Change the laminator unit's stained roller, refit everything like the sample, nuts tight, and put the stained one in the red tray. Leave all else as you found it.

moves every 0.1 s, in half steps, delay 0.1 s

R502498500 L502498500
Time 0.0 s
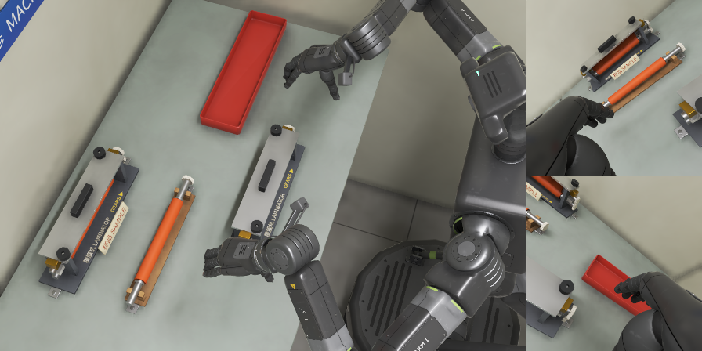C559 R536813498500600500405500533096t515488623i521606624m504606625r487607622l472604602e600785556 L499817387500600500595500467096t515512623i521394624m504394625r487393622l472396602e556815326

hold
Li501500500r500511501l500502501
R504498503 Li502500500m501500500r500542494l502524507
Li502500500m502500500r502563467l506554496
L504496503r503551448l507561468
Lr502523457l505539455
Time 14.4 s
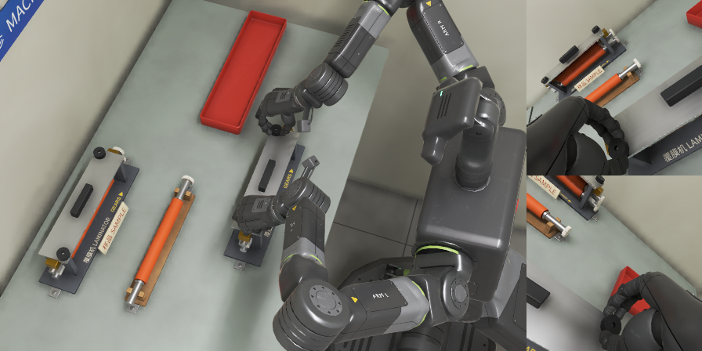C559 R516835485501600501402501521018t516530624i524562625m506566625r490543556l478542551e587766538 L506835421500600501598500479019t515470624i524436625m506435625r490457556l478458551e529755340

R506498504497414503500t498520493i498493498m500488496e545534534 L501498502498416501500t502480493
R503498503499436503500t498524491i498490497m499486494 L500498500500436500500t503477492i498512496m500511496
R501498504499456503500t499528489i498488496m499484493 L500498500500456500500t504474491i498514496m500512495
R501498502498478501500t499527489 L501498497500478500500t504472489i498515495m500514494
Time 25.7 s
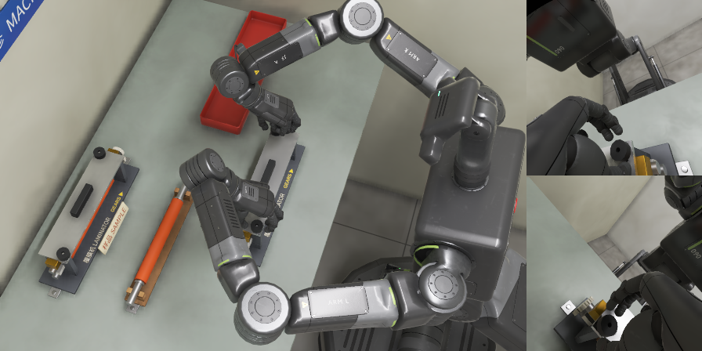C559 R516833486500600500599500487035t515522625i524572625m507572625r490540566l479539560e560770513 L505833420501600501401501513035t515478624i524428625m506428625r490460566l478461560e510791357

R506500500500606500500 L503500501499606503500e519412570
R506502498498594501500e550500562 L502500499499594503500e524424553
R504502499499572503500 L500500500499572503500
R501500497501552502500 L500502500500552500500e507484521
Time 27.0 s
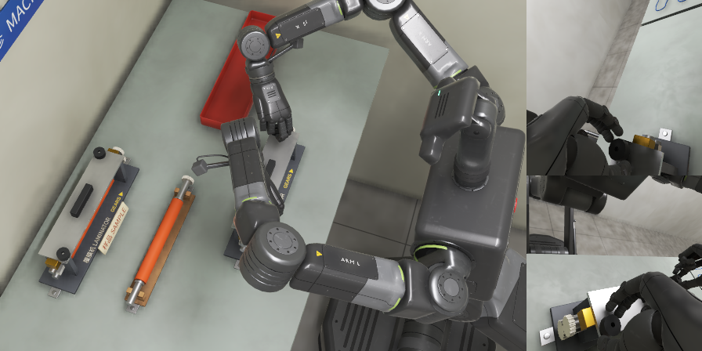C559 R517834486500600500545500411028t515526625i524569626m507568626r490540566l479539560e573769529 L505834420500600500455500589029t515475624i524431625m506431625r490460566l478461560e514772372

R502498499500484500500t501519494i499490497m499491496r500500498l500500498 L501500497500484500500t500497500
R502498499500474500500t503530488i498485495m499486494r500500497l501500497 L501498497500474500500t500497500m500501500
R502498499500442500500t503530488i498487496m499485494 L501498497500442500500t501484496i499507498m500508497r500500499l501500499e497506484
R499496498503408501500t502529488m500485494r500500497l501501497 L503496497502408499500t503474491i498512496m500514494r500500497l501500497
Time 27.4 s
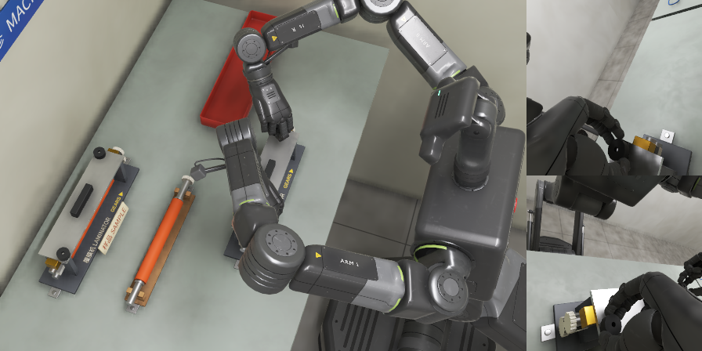C559 R517835486500600500555500416019t516530624i523563624m506566625r490540564l479539558e571770528 L505835420500600500445500584024t515473624i524435625m506434626r490460566l478461560e514773372

R499496496503388501500t501527490r500500497 L503496495502390499500t503481493i498509497m500511495e499506452
R501496496502384499500t500523491i499490497m500487495l500500498 L503498495502384499500t503479493i498511497m499513495r500500497
R501496496500384500500t498520493i499492498m500489496r500500497l500500498 L505496496500382500500r500500497l501500498e507502424
R501498496502382499500t497515495i499495498m500492497l500500498 L505496496500382500500t503478493i498511497l501500498e509516405
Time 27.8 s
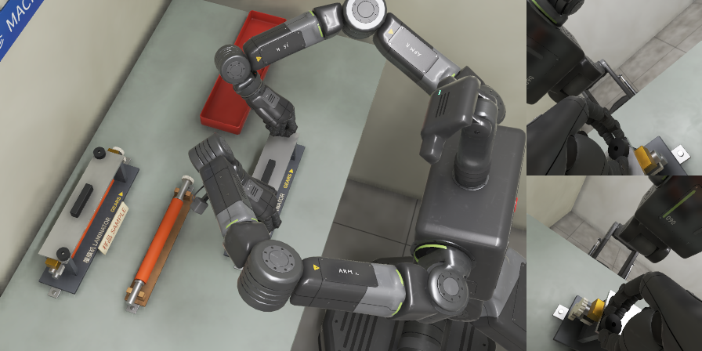C559 R516835486499600500596501472018t518531624i523562624m506566625r490540561l479540555e561772516 L505835420500600500404500528019t515470623i524437625m506435625r490460563l479461557e513774363

R501498496502382499500t496511497i499497499m500494498r500501497l500501498 L505496496500384500500r500500497l500500498e512528395
R503496495502384499500t496508498i500499500m500496499l500501498 L505496496503386501500t503481494i499509497m500510496r500500497l500500498
R503498495500384500500t496507498i500499500r500501498e508474493 L504496499503384501500t503486496i499506498m500508497l500500498e539496401
R503498495500382500500t496509497m500494498l500501499e519456494 L504496499501384502500t503490498i499504499m501506498r500499498l500499498
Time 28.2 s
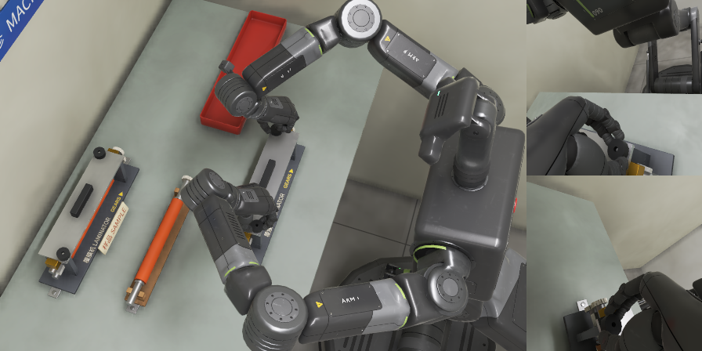C559 R515835486500600500586500551020t517530624i523563625m506566625r490541558l479541552e558770510 L506835420500600500414500449019t514471624i524437625m505436625r490460560l479460554e516777343

R503498497500384500500r499501499l500501499e530448503 L504498499501386502500t503492498i499503499m501505498r500499498l500499498
R506498498500388500500i499497499 L504498501501388502500t502495499i499503499m500505498
R506498498500400500500t497512496i499496498m500492497r499501499 L504498501503400501500t502496499r500499499l500499499
R506498498500414500500t497515495i499494498m500491496r500502499 L504498501503416501500t502494499i499505499m500508498r499498500e546430491
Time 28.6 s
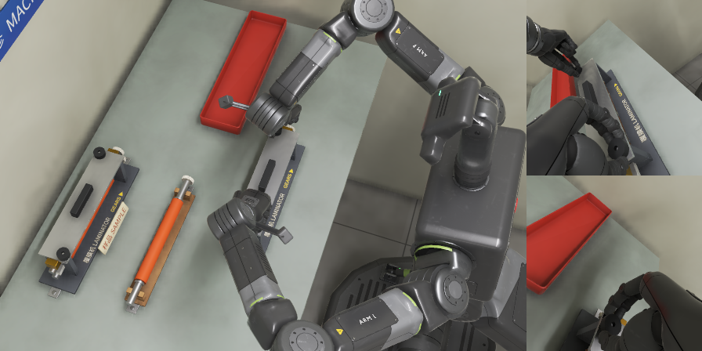C559 R515834485500600500523500597021t516530624i524564625m506566625r490542557l478542551e563761511 L506835420500600499478499403021t514471624i524436625m506434626r490460557l478459552e526771327

R506498498500422500500t498518494i499493498m499490496 L504498501501422502500t503488497i499507498m500509497
R506498500499432503500t498521493i499491498m499487495 L504498501498432501500t503484495i499509497m500511496r499498499
R506498500499440503500t499522492i498491497e532508546 L504498501498442501500t502486496i499508498m499510496e535424541
R506498500498446501500m500486495 L504498501498448501500t502487496i499507498m500509496r500499499e518456530
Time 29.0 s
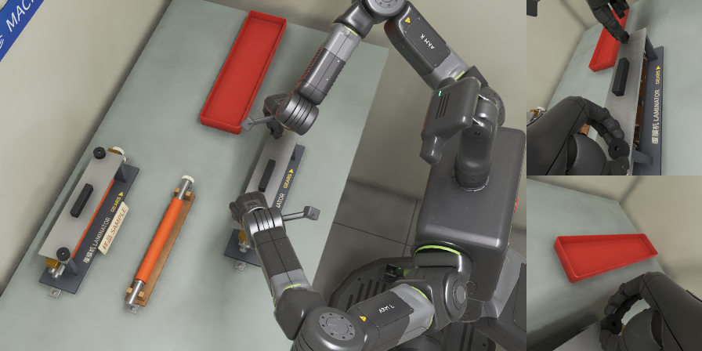C559 R515835485500600501468499595019t516531624i524563625m506566625r490543556l478542551e570760519 L506835420501600501533500406020t515471624i524436625m506435626r490458557l478459551e536754330

R504498501500448500500t498520493m500488495 L504498501499450503500t502488497i499506499m500508497e507478521
R506498500500442500500t498518494i499493498m500488496 L506498500499444503500t502489497e495492516
R507498502498432501500t498517494m500489496 L504498501499432503500e478512516
R507498502498422501500t498516495i500494499 L503498501498422501500t502491498i499505499m500507498e464524525
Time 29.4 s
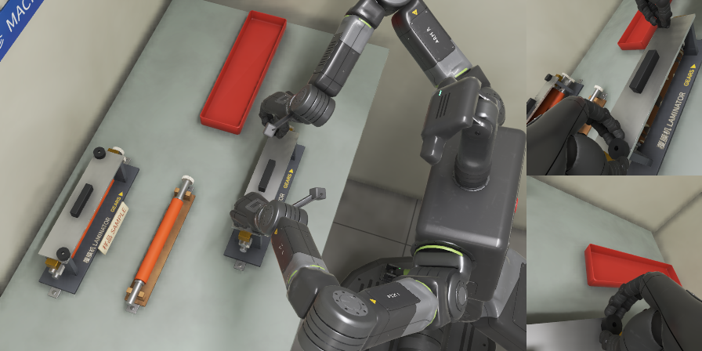C559 R516835485500600501434499575019t516531624i523562624m506566625r490543556l478542551e576761527 L506835420501600501566500424020t515471624i524436625m506435625r490457556l478459551e538748334

R507498502498412501500t498515495i499495498m500490496 L503498501498412501500t502493499i499504499m500506498e452530541
R507498502498398501500t497514496i499496499m499491497 L501498502498400501500t502494499e443532565
R505498503498396501500t497511497i499497499m499493498 L503498501499398503500t501496499i499503499m500505498e453516587
R505498503498404501500m500492497 L503500501499404503500t501497499i499502499m500504499r500501501l501500501
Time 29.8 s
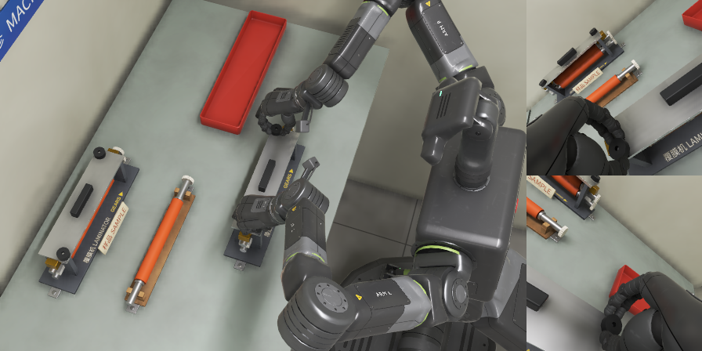C559 R516835485501600501403500524019t515530624i524562624m507566625r490543556l478542551e588767539 L506834421501600501597499476021t516471624i524436626m507435626r490457556l478459551e529754341

R503498503498422501500t498511497 L503500501498422501500t501498499i499501499m500503499r500501503l501501502
R503498503497440503500 L503498501498442501500t501496499r500501503l501501503
R501498504497462503500 L503498501498464501500t502492498i499504499m499506498
R501498502 L503498501498484501500t502486497i499507499m499509497l500500501
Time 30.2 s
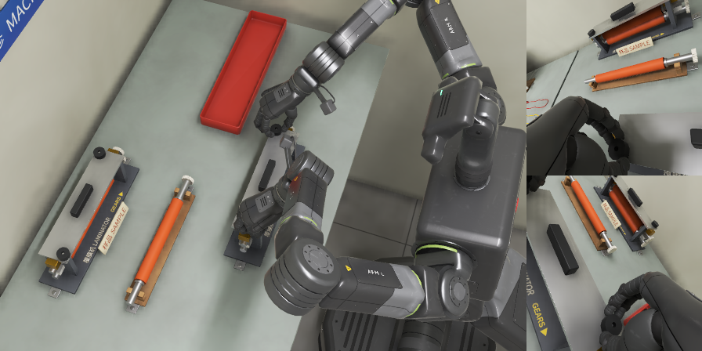C559 R517835485500600501405500468020t515530624i524563625m507566625r490543556l478542551e596774546 L506834421500600501595500532022t515472624i524436625m507435626r490458559l479459553e525753357

Lt503479493i499511497m499512495r500500498l500499499
Lm500512495r500499497l500499498
Lt502484495i499508497m500510496
Rt498508498i500498500m499494499 L502498499t501489497i499505498m500507497
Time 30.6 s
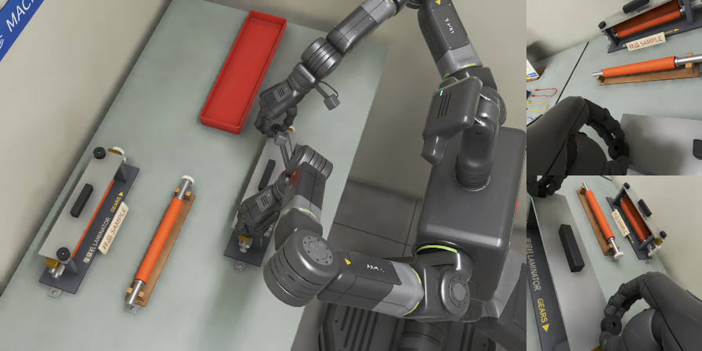C559 R517835485499600500408499461020t515529624i524563625m507566625r490543556l478542551e597775547 L506834421500600500592500539019t515470624i524437625m506436625r490458558l478459553e525753359

R501498502500504500500t499503500i500499500m500498500 L502498499500502500500t500496499i499502499m500502499r500500501l500500501
R501496502500506500500t500499500i500501500m500501500 L502496499500506500500t500501500i500499500m500499500r500501501
R501496502500512500500t500499500i500501500 L502494499500512500500t500501500i500499500m500499500r500501501
R503494501498522501500t500498500i500502500m500502500 L502494499500522500500t500502500i500498500m500498500e506496481
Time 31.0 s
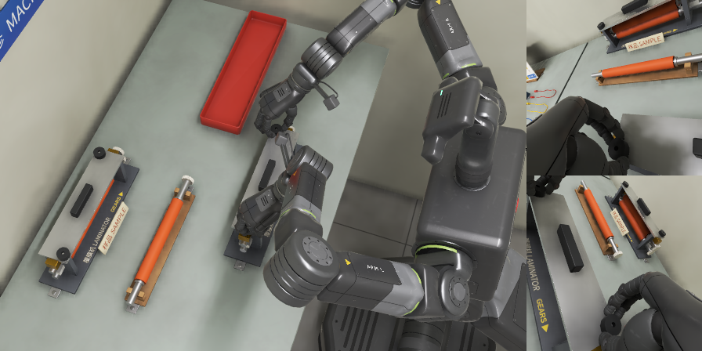C559 R517834485499600501407500463022t516528625i524563625m507567626r490543556l478542551e597775547 L506834421500600500593500537022t515472624i524436625m506434625r490458558l478459553e525753359

R502494499497548499500t499498500i500502500m500503500 L502494499500546500500t500502500i500498500m500498500
R501494497499574498500t499495500i499505500m500505500r500499501l500499501 L504494499500572500500t500506500i500494500m500495500r500500501l500501501
R501494496502592499500i499506500m500503500r500499502l500500503 L503494497500592500500t500505500m500495499r500500503e509532400
R498494494500606500500i499506500r500498506l500499503 L503496495500606500500r500500504l501502503
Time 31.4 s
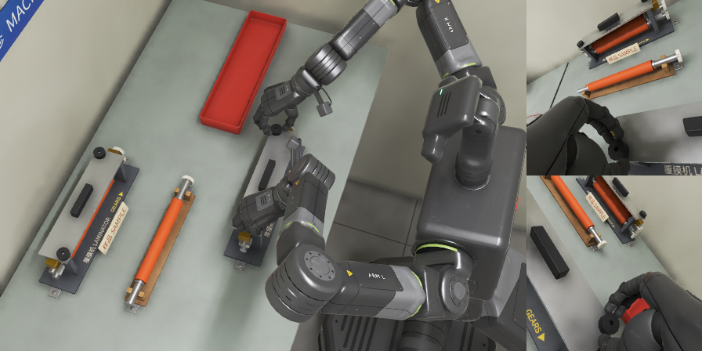C559 R517834486501600500400500493028t515525625i524567625m507570626r490543556l478542551e594771544 L506834421500600500600500507028t515475624i524432625m506431626r490458559l478459553e526754350

R499494496501610502500i500503500r500499504l501498506 L503496495500608500500m500499500r500500504l501501503e519550386
R499494498501600502500t500499500r500499507l501498503 L503496495503600501500r500500502l501501503
R500496500502592499500i500499500m499500500r500499505l500500503 L501494497503592501500r500500502l501501502
R502498499499586498500r500499503l500500502 L502496499500584500500r500500502l500500502
